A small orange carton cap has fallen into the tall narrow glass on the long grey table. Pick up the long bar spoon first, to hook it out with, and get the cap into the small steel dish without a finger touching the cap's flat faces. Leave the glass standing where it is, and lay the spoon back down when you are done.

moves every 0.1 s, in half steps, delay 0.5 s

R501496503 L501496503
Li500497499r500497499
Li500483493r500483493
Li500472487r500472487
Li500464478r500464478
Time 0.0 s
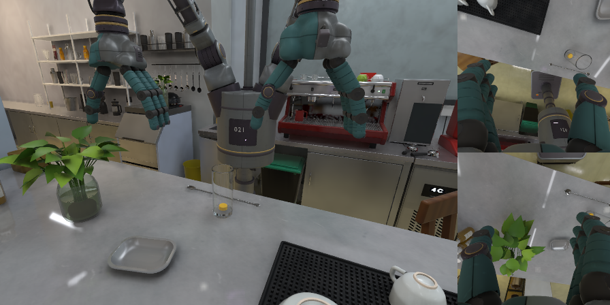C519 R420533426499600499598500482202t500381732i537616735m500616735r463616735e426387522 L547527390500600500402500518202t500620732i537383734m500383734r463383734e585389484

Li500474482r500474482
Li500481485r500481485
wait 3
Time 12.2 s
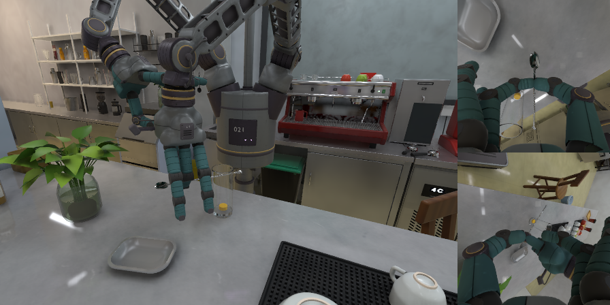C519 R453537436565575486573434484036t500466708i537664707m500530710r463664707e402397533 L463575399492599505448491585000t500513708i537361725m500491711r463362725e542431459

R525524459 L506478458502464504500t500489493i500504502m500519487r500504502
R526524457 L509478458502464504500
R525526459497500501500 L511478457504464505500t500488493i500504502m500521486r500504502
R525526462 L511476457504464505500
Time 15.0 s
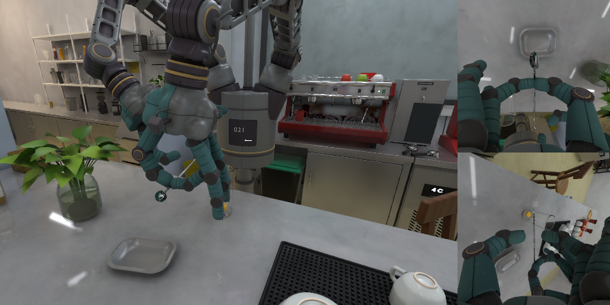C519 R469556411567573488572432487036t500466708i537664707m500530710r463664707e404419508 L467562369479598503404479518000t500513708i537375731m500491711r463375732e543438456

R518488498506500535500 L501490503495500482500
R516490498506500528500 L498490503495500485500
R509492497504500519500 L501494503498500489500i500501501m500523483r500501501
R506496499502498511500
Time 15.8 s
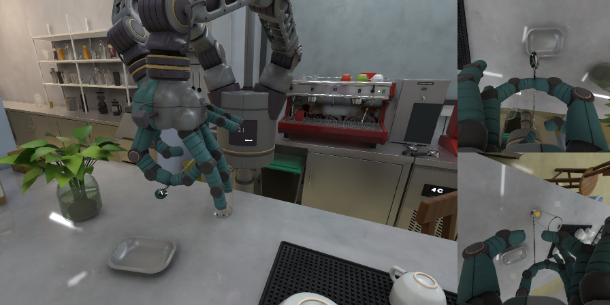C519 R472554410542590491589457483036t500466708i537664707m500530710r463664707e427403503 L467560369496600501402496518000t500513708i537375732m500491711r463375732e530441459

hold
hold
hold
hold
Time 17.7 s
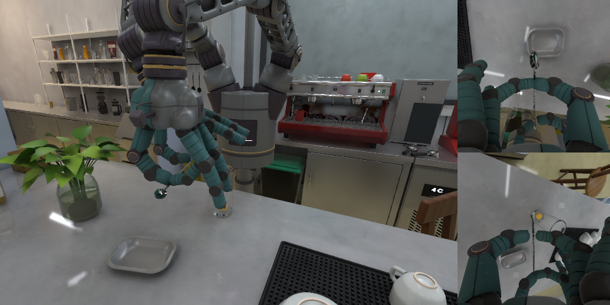C519 R476561409540592493590460483011t500477708i537664707m500516710r463664707e430406499 L467560369497600501402497518000t500513708i537376732m500491711r463376733e530442459

Rt500505500
Rt500505500
Rt500502498i500499501m500495497r500499501
Ri500495504r500495504
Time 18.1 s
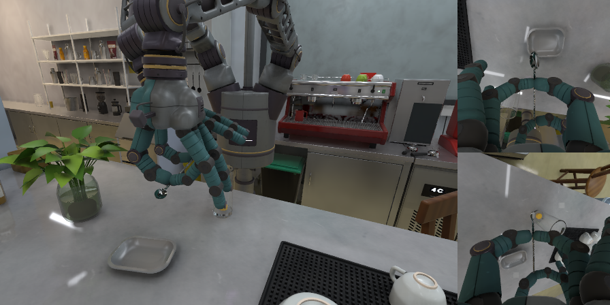C519 R476561409540592493590460483000t500482708i537664707m500510711r463664707e430406499 L467560369497600501402496518000t500513708i537376732m500491711r463376733e530442459

Rt500501498i500493506m500494497r500493506
Rt500502499i500493506r500493506 Lt500490494m500517489
Rt500503499i500493505m500494498r500493505 Lt500501506i500502500m500511498r500501500
Ri500494505m500494497r500494505 Lt500533525i500504501m500472523r500504501
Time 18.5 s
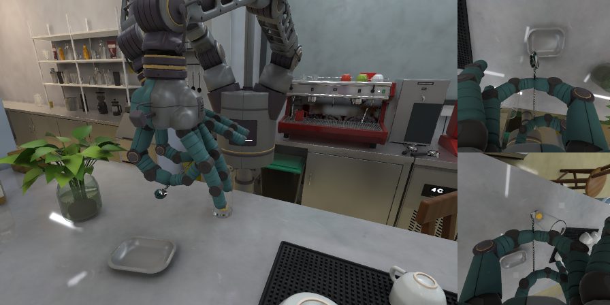C519 R476560409540592493590460483000t500486708i537664707m500510711r463664707e430406499 L467560369497600500402497518000t500513708i537376732m500491711r463376733e530441459

Rt500504498i500494504m500493497r500494504 Lt500574529i500505501m500432530r500506501
Lt500587518i500505501m500403519r500506501
Rt500505497i500496503m500492495r500496503 Lt500574501i500504501m500434504r500503501
Ri500497502r500497502 Lt500544494m500465495
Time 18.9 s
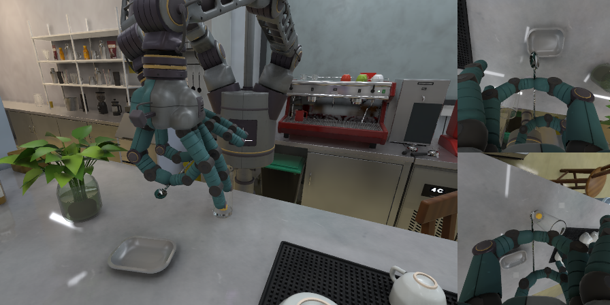C519 R476561409540592493590460483000t500486708i537655714m500508710r463655714e430406499 L467560369497600500402497518000t500514709i537376733m500492712r463376733e530441459

Rt500505496i500496503r500496503 Lm500480494
Ri500496502m500492494r500496502 Lt500509497
R504498505500502500500i500496502m500491494r500496502 Lt500499498i500504500m500497497r500503500
R506502513499506497500t500506496i500497502m500490493r500497502 L505492503499500502500t500492499i500509500m500508499r500509500
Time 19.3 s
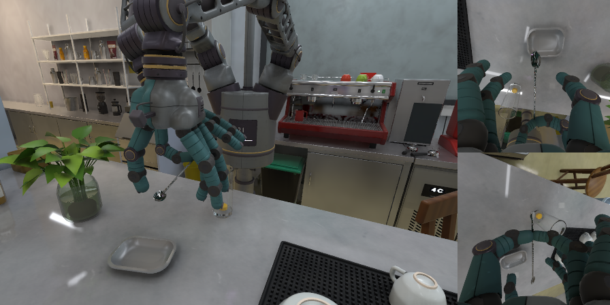C519 R476561409540592493590460483000t500485708i537649718m500508711r463649718e430406499 L467560369497600501402497518147t500588739i537382734m500412741r463383734e530442459

R508504524500512493500t500507496i500498502m500489493r500498502 L506486502498502503500t500489499i500512500m500512500r500512500
R511506538499522487500i500497502m500488493r500497502 L507478500498502506500t500490499i500512500m500512500r500511499e517500492
R513506549499528483500t500508495i500496502m500487492r500496502 L508472498498502506500t500492500i500512500m500512500r500511500e523498491
R511504553500532478500 L512474496497502508500t500494500i500512500m500512500r500511500
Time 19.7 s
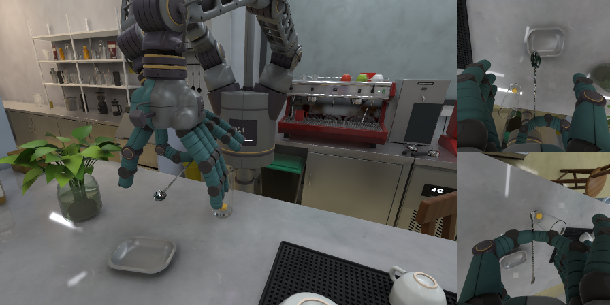C519 R476561409540592493590460483000t500485708i537645721m500508710r463645721e430406499 L467560369497600501402497518202t500618733i537383734m500386735r463383735e530442459

R509496549501532477500t500509495i500497502m500486491r500497502 L515476495496504509500t500494500i500512500m500512500r500512500
R506490545502530475500 L516480498496504509500t500493500i500512500m500512500r500512500
R507480540502528475500t500510494i500497502m500484490r500497502 L518484498493502510500t500492500i500512500m500512500r500512500
R504474538503528473500i500497502r500497502 L520486499492502509500t500491499i500512500m500512500r500512500
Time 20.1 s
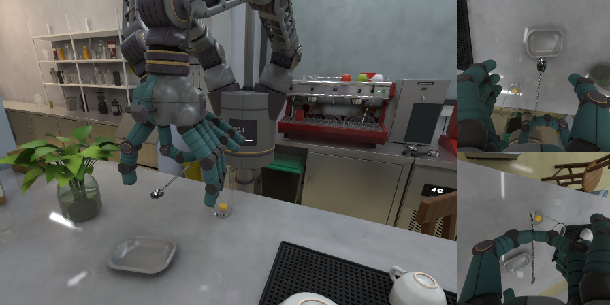C519 R478562414544589488585455473000t500485708i537641724m500508710r463641724e426405501 L468558369494600500402494519177t500606732i537399735m500401735r463398735e532439459

R504468534503528473500t500511494i500496502m500483489r500496502 L523488501491502511500t500490499i500512500m500512500r500512500
R502462530504528472500e436522554 L524490504491504511500t500490499i500512500m500511500r500512500
R502458526504526472500t500511493i500496502m500481488r500496502e441522552 L527494503490504512500t500489500i500505500m500505500r500505500
R501452520504526472500e445522555 L528498504490502512500t500489500i500505500m500503500r500505500
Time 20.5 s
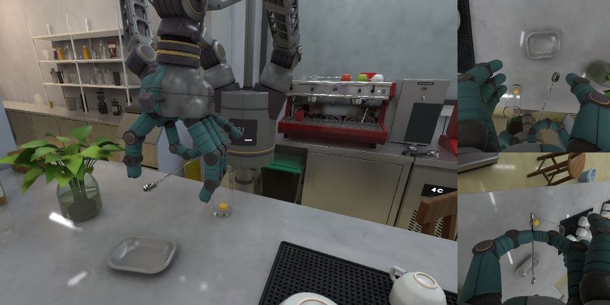C519 R479562423553582478569443455000t500486708i537638726m500508710r463638726e413405511 L470554367489599497403490522154t500598732i537414735m500416734r463413735e539433459

R502446516505526470500t500512493i500496502m500480487r500496502e449522552 L529500507487502513500t500488500r500504500
R502442511507524468500e455520550 L531504511485502512500t500489500
R502440508507522468500t500513492i500496502m500479486r500496502e460520546 L531506515482502512500t500495500i500504500m500504500r500503500
R503438502507522468500i500496502m500478485r500496502e465518542 L534510518482502512500t500499500i500501500m500501500r500501500
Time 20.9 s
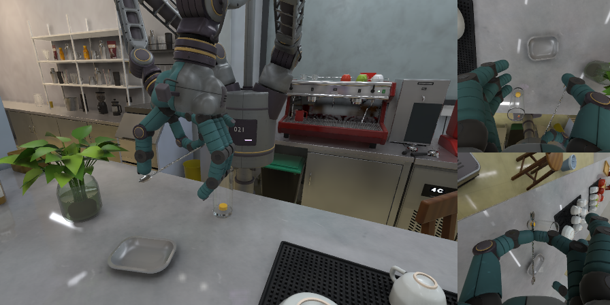C519 R479554429562572467544434439000t500486708i537633728m500508711r463633728e398407526 L474553367481598489405484526127t500585732i537430734m500431734r463428735e550422461

R504434498507522468500e470516538 L536512519481504514500t500498500m500501500r500501500
R507432493507522468500e475516531 L535516523480504513500t500489500i500504500m500504500r500505500
R509432489506520466500i500498501r500498501e478516526 L537520527477502513500t500498500i500499500m500499500r500501500
R510432485506520466500e481518518 L533522534474502514500t500499500r500499500
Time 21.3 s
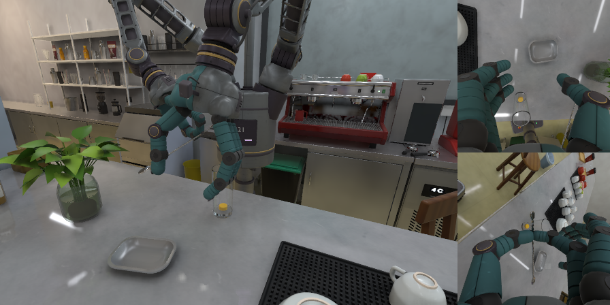C519 R479543432568561459519431430000t500486708i537629730m500508711r463629730e389408538 L479554368473594479407479529113t500573732i537433734m500432734r463432735e560414464

R510432481509518465500e482518512 L535526538472500513500t500503500
R515432474509518465500e481520507 L532528543472500513500
R517434471509516465500e481524500 L533532548471500512500t500501500
R521440468508516467500 L535536552466500511500
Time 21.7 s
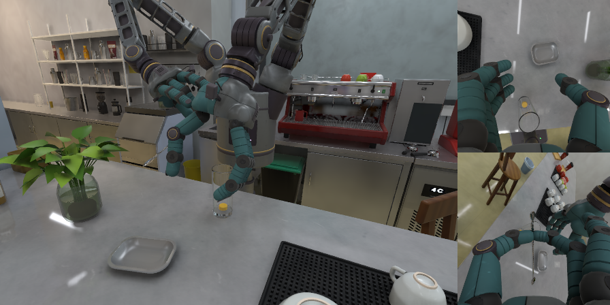C519 R480530430572549451493435424000t500486708i537626731m500508711r463626731e385408546 L485557372463586465410476535105t500568732i537435734m500435734r463435735e569407467

R523444465508514467500 L533536555465500510500
R524450463509514468500 L532538557465498510500
R525454462509512468500 L530538560465498510500
R529460459508510469500 L527540564463498509500e456602447
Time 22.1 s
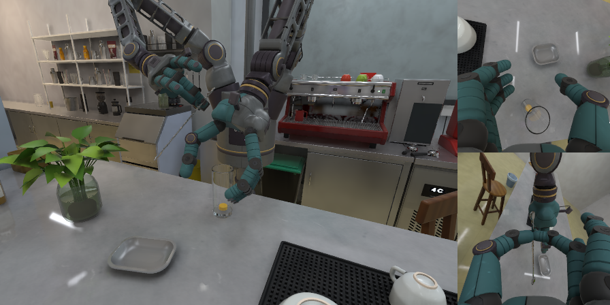C519 R483517425575536445469446422000t500486708i537626732m500508711r463626732e383409549 L491563379455573449412475541110t500570732i537433734m500433734r463433735e566404470

R532468459508510469500 L524538566463498509500
R534476460508510469500 L521540569462498506500
R536482459508508469500 L523540570462498506500
R540492457510508471500 L521542574460498507500e494682443
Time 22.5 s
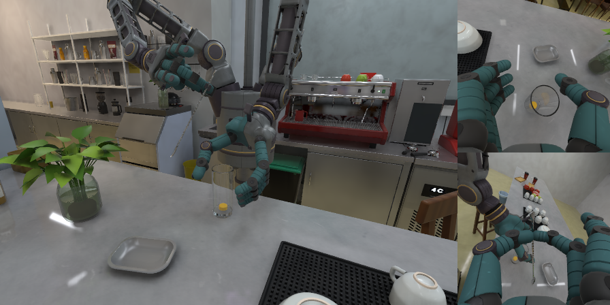C519 R487506417576525440451461422000t500486708i537625732m500508711r463626732e381414547 L497570390451554432414481547110t500570732i537433734m500433734r463433735e558413464

R543500457510506471500 L522540572460498507500e530692448
R540504464508506477500 L520534561468498505500e546666463
R529504474504504483500 L515522543478498505500e531622482
R517502492501502491500 L506512523488500504500
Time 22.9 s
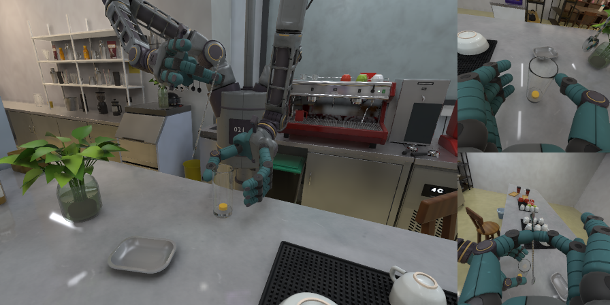C519 R494501408577513437440479423000t500486708i537625732m500508711r463626732e378425540 L502577404450534420414490550110t500570732i537433734m500433734r463433735e551438454

hold
R501498503500502500500
hold
hold
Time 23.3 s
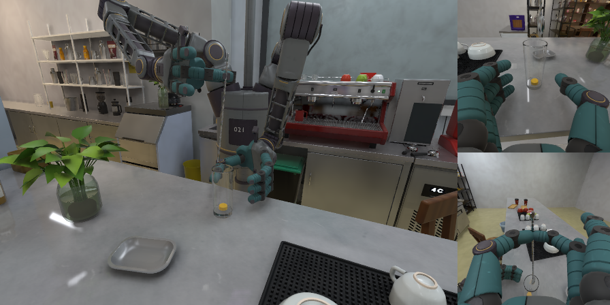C519 R500501401576505435436494424000t500486708i537625732m500508711r463626732e376435533 L505582415451516414413500549110t500570732i537433734m500433734r463433735e555463447

hold
hold
hold
L498498499
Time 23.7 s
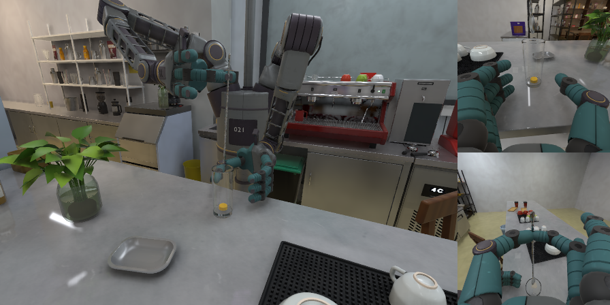C519 R501502400576503435435496424000t500486708i537625732m500508711r463626732e375440531 L506583417451512414413500549110t500570732i537433734m500433734r463433735e556471447

hold
hold
Ri500499500m500477484r500499500
R505496503
L499498497t500495500i500505500m500505500r500505500
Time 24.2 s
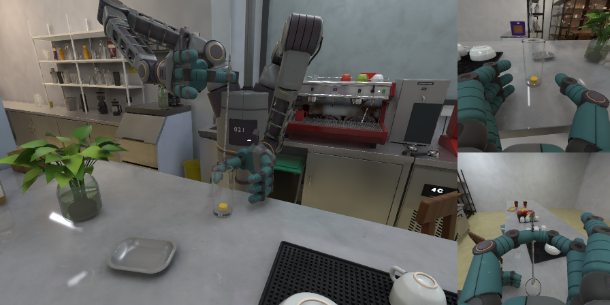C519 R501502400576503435435496424000t500486708i537625732m500508711r463626732e375440531 L505583417451513414413500550110t500570732i537433734m500433734r463433735e556471447

L495498489t500490500i500510500m500510500r500510500
L488500475t500488500i500512500m500512500r500512500
L479502462t500488500i500512500m500512500r500512500
R503502502 L474502452t500488500i500512500m500512500r500512500
R504512505501498498500 L476502453500500500500t500488500i500512500m500512500r500512500e489488502
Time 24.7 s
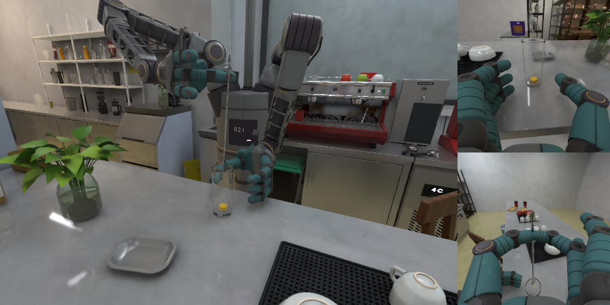C519 R501502400576503435435496424000t500486708i537624732m500508711r463624732e375440531 L505584416451513414413500550109t500570732i537433734m500433734r463433735e556471447

R503528507 L480502461t500488500i500511500m500512500r500512500
R503550507499498497500 L488500475t500498500i500501500m500501500r500501500
R503568507498500496500 L494498487t500491498i500505499m500504499r500505499
R503578507501500496500 Lt500482495i500509498m500509498r500509498
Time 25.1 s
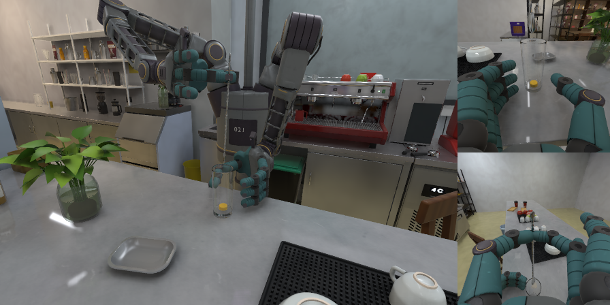C519 R501502400576503435435496424000t500486708i537624732m500508711r463624732e375440531 L501585409451512414413500550079t500556732i537448735m500448734r463448735e556470447

R499574504502500494500 Lt500475493i500514497m500514497r500514497
R498562503 Lt500479495
R498550503502500497500 Lt500481495m500511498
R498538503502500497500 Lt500483495i500510498m500510498r500510498
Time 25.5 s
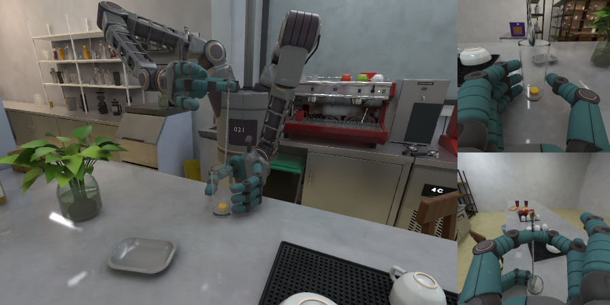C519 R502510401577503436436497423000t500486708i537624732m500508711r463624732e375444529 L498585403451511414413500550063t500547732i537456735m500456734r463456735e555469447

R496534502503502495500 Lt500484496i500509498m500509498
R496530502503502495500 Lt500486496m500508498r500509498
R497524501 Lt500486497i500508499m500508499r500508499
R499516502501500498500 Lt500487497m500507499
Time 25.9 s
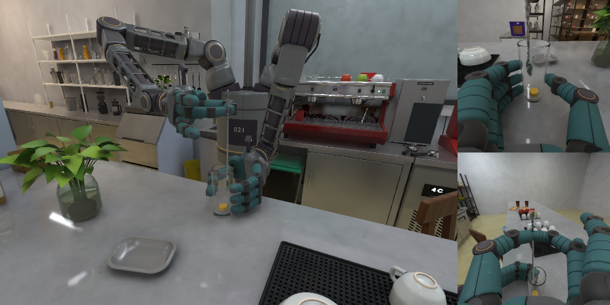C519 R501525401577499436436499423000t500486708i537624732m500508711r463624732e373459526 L497585402451512414413500550055t500542731i537459734m500459734r463459734e555469447

R501508503 Li500507499
R503502502 Lt500488497r500507498
R503498502 Lt500489498i500506499m500506499r500506499
Lt500490498i500505499m500505499
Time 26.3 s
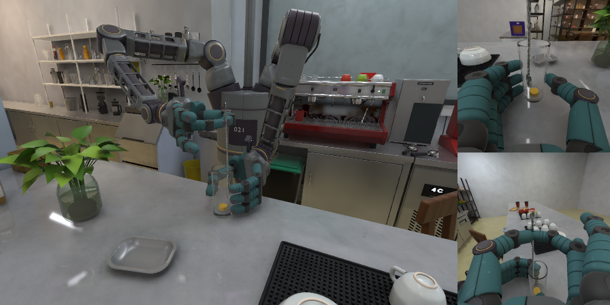C519 R500532401576497435436503424000t500486708i537624732m500508711r463624732e373467524 L497585402451512414413500550056t500543731i537459734m500459734r463459734e555469447

Lt500491498r500505499
hold
Lt500491498i500504499m500504499
L503496502t500492498
L505496503
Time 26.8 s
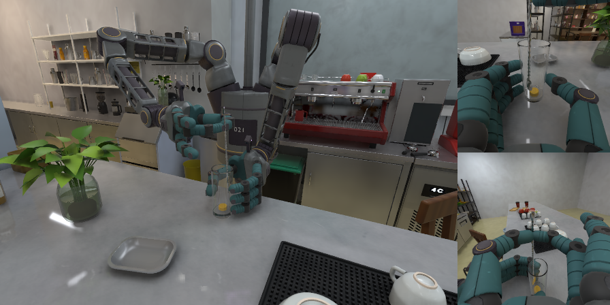C519 R499534401576497436436504424000t500486708i537624732m500508711r463624732e373469524 L497585402451512414413500550056t500544732i537459734m500459734r463459735e555469447

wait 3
R497502501501500496500
R494510498500500493500
R494518498
R500520500
R503520502
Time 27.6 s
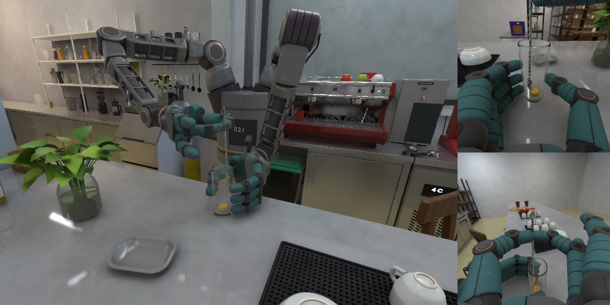C519 R499534401576497436436504424000t500486708i537624732m500508711r463624732e373469524 L498585402451512414413500550057t500544732i537459734m500459734r463459735e555469447

R503518502500502500500
hold
R501504503
hold
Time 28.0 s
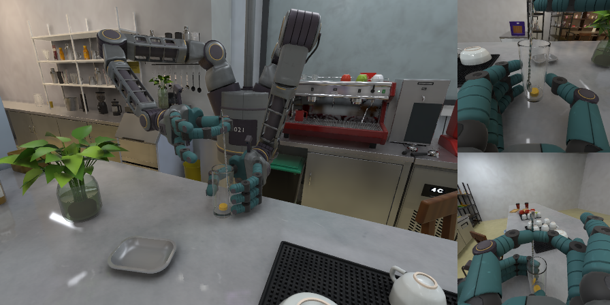C519 R498537401576495436436506423000t500486708i537624732m500508711r463624732e373473523 L498585402451512414413500550057t500544732i537459734m500459734r463459735e555468447

hold
R514490507500498507500
R528480512497496515500
R536478511496496521500t500512493m500477483
